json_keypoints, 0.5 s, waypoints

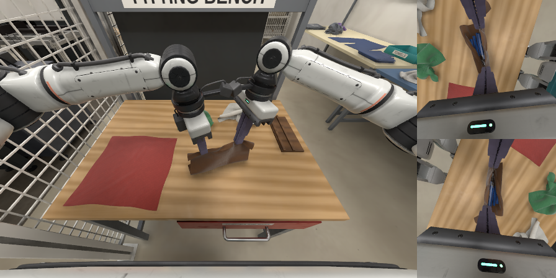R 461 -103 1009, -4 13 -99, 94 34 1, 2. L 419 17 1008, 5 -13 -99, -94 -33 0, 2. Base. Head 0 49. Camera 148 0 1367, 66 0 -75, 0 -100 0
{"right": {"points": [465.7, -118.9, 1127.4, 450.9, -107.0, 1008.4, 471.4, -99.7, 1008.6]}, "left": {"points": [413.1, 33.4, 1126.8, 408.7, 13.7, 1008.0, 429.2, 20.9, 1008.1]}, "base": [0.0, 0.0, 0.000], "head": [-0.001, 0.850]}

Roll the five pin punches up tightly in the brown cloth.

{"right": {"points": [411.6, -137.5, 1110.2, 396.9, -125.5, 991.2, 415.8, -118.8, 991.3]}, "left": {"points": [359.0, 13.3, 1108.8, 354.9, -6.1, 990.0, 373.8, 0.6, 990.0]}}
